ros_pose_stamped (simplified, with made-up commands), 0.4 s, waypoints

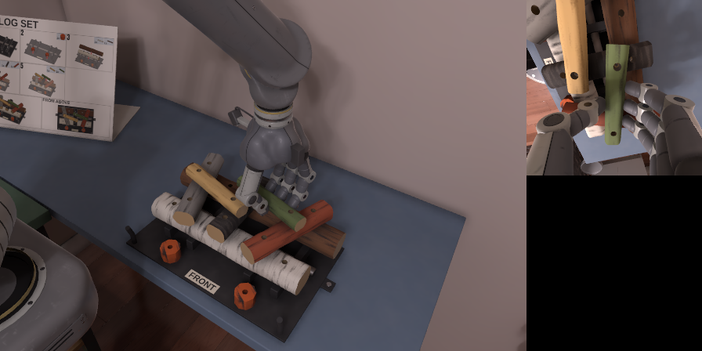R 461 -197 141, 5 -2 -100, 96 -28 5, 24, tips 0 -24 175, 30 23 178, 0 23 177, -30 24 177. Base. Camera -12 -451 640, 67 39 -64, 53 -85 3
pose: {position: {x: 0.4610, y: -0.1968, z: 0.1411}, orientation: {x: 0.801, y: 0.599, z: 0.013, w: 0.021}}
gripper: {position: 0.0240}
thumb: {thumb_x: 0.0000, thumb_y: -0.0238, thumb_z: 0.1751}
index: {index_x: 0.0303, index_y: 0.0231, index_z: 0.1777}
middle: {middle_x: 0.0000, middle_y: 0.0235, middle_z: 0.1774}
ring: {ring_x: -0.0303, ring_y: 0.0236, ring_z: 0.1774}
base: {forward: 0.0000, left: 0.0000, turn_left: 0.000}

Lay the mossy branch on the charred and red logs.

pose: {position: {x: 0.4610, y: -0.1968, z: 0.1370}, orientation: {x: 0.800, y: 0.599, z: 0.013, w: 0.021}}
gripper: {position: 0.0091}
thumb: {thumb_x: 0.0000, thumb_y: -0.0138, thumb_z: 0.1721}
index: {index_x: 0.0303, index_y: 0.0171, index_z: 0.1756}
middle: {middle_x: 0.0000, middle_y: 0.0185, middle_z: 0.1764}
ring: {ring_x: -0.0303, ring_y: 0.0176, ring_z: 0.1754}
